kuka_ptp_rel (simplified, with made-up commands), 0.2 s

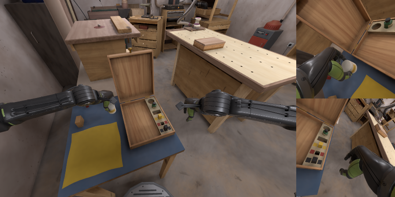R joints 82 61 -89 133 48 -78 76, 425 -200 134, -1 -1 -100, 100 0 -1, 20, tips 15 22 124, 15 72 126, 6 43 74, -10 40 66, -22 40 59. L joints 81 55 -92 114 45 -60 59, 516 202 109, 7 3 -100, -98 19 -7, 25, tips 15 -18 124, 14 -71 125, 6 -44 63, -10 -41 57, -22 -41 52. Torso joints 433. Base. Camera 104 -1 580, 70 -1 -71, -2 -100 0

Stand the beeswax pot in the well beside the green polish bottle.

R: PTP_REL {A1 -0.22, A2 0.05, A3 -0.12, A4 0.11, A5 -0.35, A6 0.09, A7 0.15}
R: GRIP(19.6)
L: PTP_REL {A1 0.24, A2 -7.87, A3 0.65, A4 -4.06, A5 -0.06, A6 -1.37, A7 0.41}
L: GRIP(9.9)
SET_torso({t1 1.7})
